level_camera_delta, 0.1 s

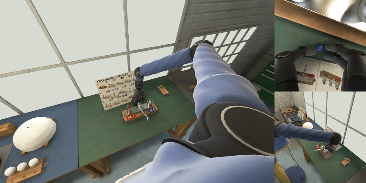R 15 847 678, 0 100 0, -80 0 -60, 25, tips 0 -25 158, 15 23 160, -15 23 160. Base. Camera 856, 0 71 70, 100 0 0

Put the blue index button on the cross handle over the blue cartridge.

R500500500500500500498t500502500i500498500m500498500 B500500500
